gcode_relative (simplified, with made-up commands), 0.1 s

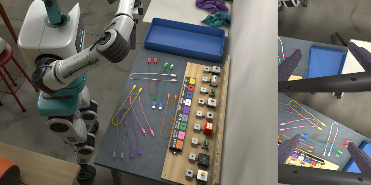R 371 31 371, 0 0 -100, 0 100 0, 128. L 365 448 350, 0 0 -100, 0 100 0, 128. Base. Camera 362 -852 1124, 3 60 -80, 100 -4 1

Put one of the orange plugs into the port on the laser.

T2 G91 G1 X0.2 Y-1.4 Z-0.7
M100 (base) 4.3 0.2 -0.9
